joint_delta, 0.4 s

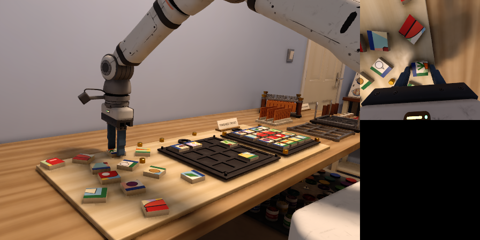R joints -16 57 71 0 52 -73, 706 191 32, 1 0 -100, 100 0 1, 52. Torso joints 537. Base. Camera -15 506 292, 79 -58 -21, -58 -81 6

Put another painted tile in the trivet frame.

R500502499500499500480
